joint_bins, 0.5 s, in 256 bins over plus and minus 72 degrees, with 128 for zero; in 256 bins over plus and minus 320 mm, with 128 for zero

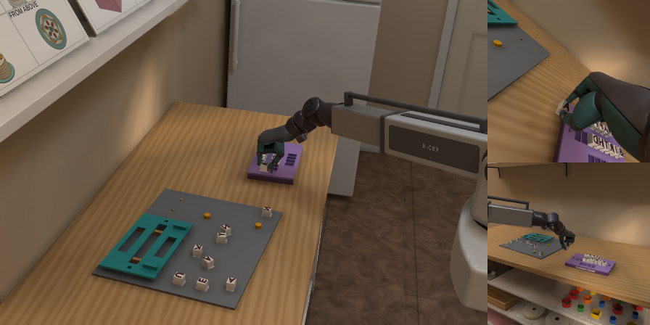R joints 35 78 172 37 -48 -57, 705 -343 884, 12 1 -99, 99 7 13, 1, tips 15 33 122, 15 66 123, 7 32 71, -8 28 65, -17 31 56. Torso joints 699. Base. Camera 182 1266 1753, 31 -83 -46, -93 -37 5

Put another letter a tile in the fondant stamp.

139 129 155 134 115 110 0 128 128 128 128 128 128 128 128 128 128 128 128 128 128 128 128 128 128 128
